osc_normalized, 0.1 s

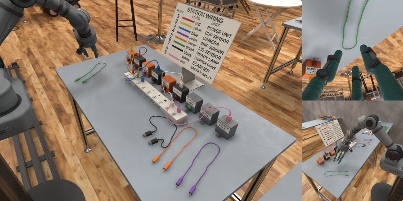R 539 327 150, 25 50 -83, -97 17 -19, 45. Base. Camera 180 -791 694, 45 65 -62, 82 -57 0

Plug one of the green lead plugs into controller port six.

[-0.053, 0.022, -0.027, -0.062, -0.023, 0.222, 0.29, 0.000, 0.000, 0.000]
